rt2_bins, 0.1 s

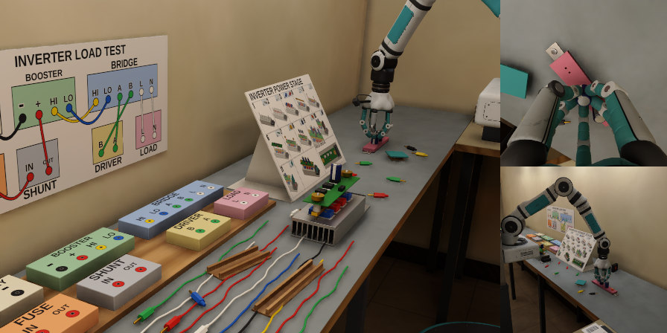R 520 -267 49, 0 0 -100, 1 -100 0, 19, tips 0 -16 146, 16 -6 146, 10 15 146, -10 15 147, -16 -5 146. Base. Camera 37 1657 523, 43 -85 -30, -89 -46 5

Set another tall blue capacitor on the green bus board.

0 128 131 134 128 128 128 249 128 128 128 128 128 128 128 128 128 128 128 128 128 128 128 128 128 128
